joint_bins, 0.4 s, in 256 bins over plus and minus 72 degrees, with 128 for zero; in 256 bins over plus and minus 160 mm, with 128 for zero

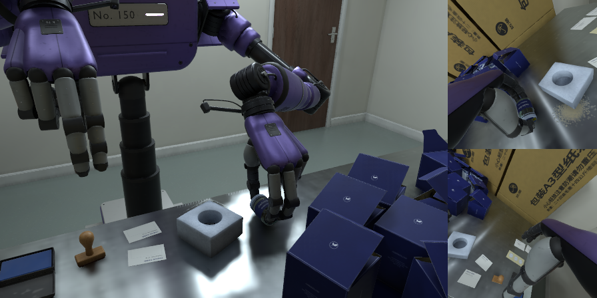R joints 85 41 -65 119 57 -98 68, 733 -216 1062, 0 0 -100, 100 0 0, 168, tips 26 -19 216, 41 182 218, 11 183 219, -17 70 116, -38 68 104. L joints 52 35 -57 116 27 -92 61, 744 198 807, 0 0 -100, -100 -1 0, 72, tips 27 -30 217, 41 -128 219, 11 -129 219, -16 -76 98, -41 -73 89. Torso joints 417. Camera 1380 -228 1305, -83 39 -41, 43 91 0

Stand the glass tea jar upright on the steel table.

128 128 128 128 128 128 128 255 128 128 128 128 128 128 128 128 128 128 128 128 128 128 128 129 130 128 130 129 129 124 134 128 137 128 128 118 128 128 118 128 127 129 130 128 130 130 128
